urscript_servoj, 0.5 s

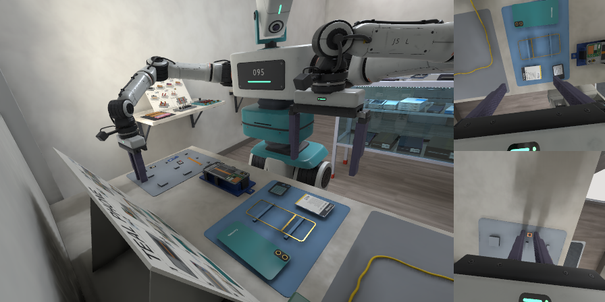R joints 105 35 -124 77 109 -69 35, 549 -256 13, 0 0 -100, 0 -100 0, 23. L joints 118 76 -101 129 105 -98 53, 328 309 142, 0 0 -100, -2 -100 0, 128. Torso joints 343. Base. Camera 798 489 393, -63 -67 -40, -70 71 -10
servoj([1.8378, 0.6031, -2.1676, 1.3483, 1.9027, -1.2051, 0.6138]) # right
rq_move(209) # right
servoj([2.0536, 1.3211, -1.7711, 2.2500, 1.8323, -1.7035, 0.9188]) # left
rq_move(0) # left
set_torso([0.343])
set_base([0.000, 0.000, 0.0000])

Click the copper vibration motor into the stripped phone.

servoj([1.8365, 0.6037, -2.1661, 1.3457, 1.9023, -1.2067, 0.6026]) # right
rq_move(243) # right
set_base([0.000, 0.000, 0.0002])
